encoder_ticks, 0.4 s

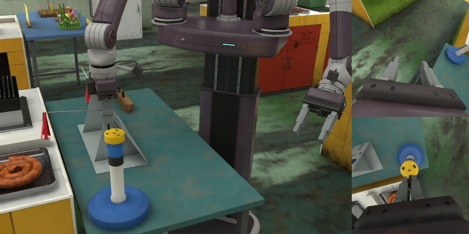R joints -6 62 3 67 1 48 54, 577 -128 316, -2 1 -100, 75 67 -1, 11. L joints 51 19 70 78 103 46 18, 421 381 308, 74 -20 -65, -26 -97 1, 56. Torso joints 886. Base. Camera 1381 435 766, -83 -37 -42, -41 91 1
1975,2758,2081,2813,2056,2599,2665,11,2623,2259,2844,2938,3216,2568,2249,56,886,0,0,2048

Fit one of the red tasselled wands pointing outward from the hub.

1979,2757,2082,2815,2056,2595,2662,0,2623,2259,2844,2938,3216,2568,2249,56,886,0,0,2048
